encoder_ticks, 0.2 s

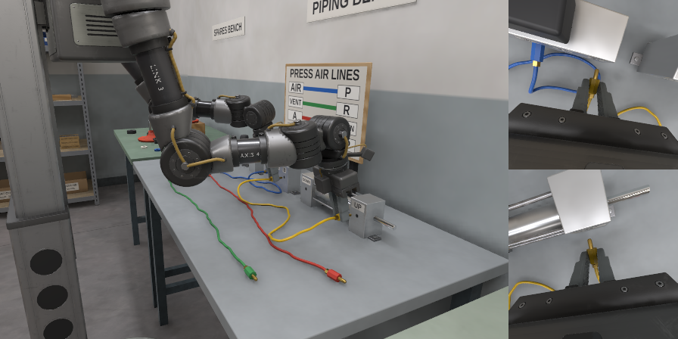R joints 10 0 27 95 -31 -89 11, 497 -377 60, 26 -3 -97, -13 -99 0, 15. L joints 29 -9 -42 68 -29 -82 68, 528 -47 61, 26 -2 -97, -6 -100 0, 16. Torso joints 923. Base. Camera -84 -938 394, 50 82 -28, 86 -52 1
2157,2044,2351,3127,1699,1034,2175,15,2378,1949,1565,2817,1722,1114,2826,16,923,0,0,2048

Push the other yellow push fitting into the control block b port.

2159,2042,2359,3122,1688,1037,2157,0,2380,1955,1557,2816,1717,1130,2816,0,923,0,0,2048
